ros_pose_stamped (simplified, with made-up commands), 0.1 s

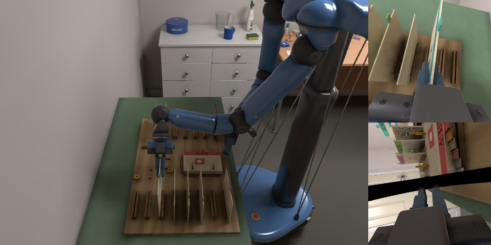R 318 204 66, 41 87 -27, 5 -31 -95, 15. L 601 400 143, 1 71 -71, 100 0 1, 6. Base. Camera 525 1143 973, -1 -79 -62, -100 2 0
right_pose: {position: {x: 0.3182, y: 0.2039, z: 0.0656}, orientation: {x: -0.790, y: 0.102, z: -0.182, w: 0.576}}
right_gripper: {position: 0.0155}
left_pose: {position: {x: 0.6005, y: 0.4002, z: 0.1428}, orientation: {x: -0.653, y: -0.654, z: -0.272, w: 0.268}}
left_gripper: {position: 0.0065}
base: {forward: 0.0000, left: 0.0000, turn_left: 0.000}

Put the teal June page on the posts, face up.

right_pose: {position: {x: 0.3110, y: 0.1947, z: 0.0991}, orientation: {x: -0.816, y: 0.046, z: -0.179, w: 0.547}}
right_gripper: {position: 0.0265}
left_pose: {position: {x: 0.6003, y: 0.4000, z: 0.1432}, orientation: {x: -0.653, y: -0.654, z: -0.273, w: 0.267}}
left_gripper: {position: 0.0005}
base: {forward: 0.0000, left: -0.0001, turn_left: 0.000}
